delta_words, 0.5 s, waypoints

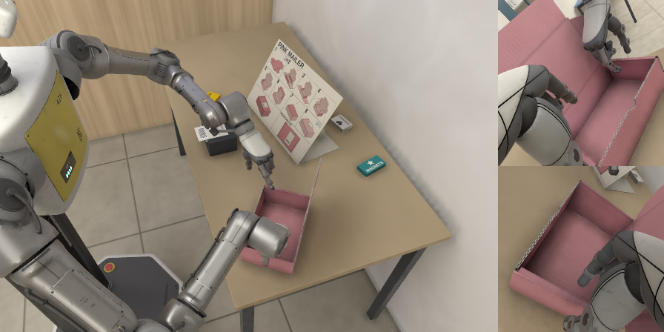R 59 999 539, -7 99 -13, 36 15 92, 26, tips 14 22 134, 16 80 136, 6 46 80, -11 43 71. L 33 930 768, 12 98 -15, -61 19 77, 74, tips 9 10 133, 16 -113 134, 7 -47 80, -11 -43 71. Base. Camera 1884, 0 75 66, 100 0 0

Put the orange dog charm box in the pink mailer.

R left 37 up 58 near 26 tipaway 11 cw 10 tipright 6 close 1t500500499i501499499m500501500r500500500 L left 18 up 1 away 136 tipaway 4 cw 3 tipleft 1 close 1t500501500i500500500m500500500r500500500 B500500500
